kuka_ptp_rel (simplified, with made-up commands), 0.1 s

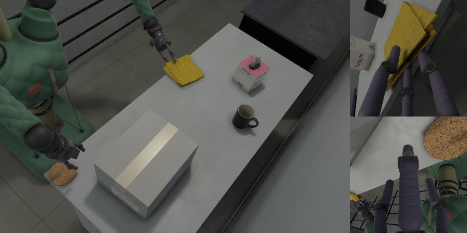R joints 5 32 19 78 -3 48 4, 602 -168 109, 4 31 -95, -13 -94 -31, 67. L joints 62 27 49 63 88 62 -5, 504 538 17, 92 -28 -29, -39 -79 -48, 31. Torso joints 133. Camera 1076 -389 1124, -26 50 -83, 77 63 14

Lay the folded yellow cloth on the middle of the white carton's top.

L: PTP_REL {A1 -0.18, A2 -0.64, A3 -0.01, A4 0.41, A5 0.01, A6 -0.11, A7 0.27}
L: GRIP(0.0)
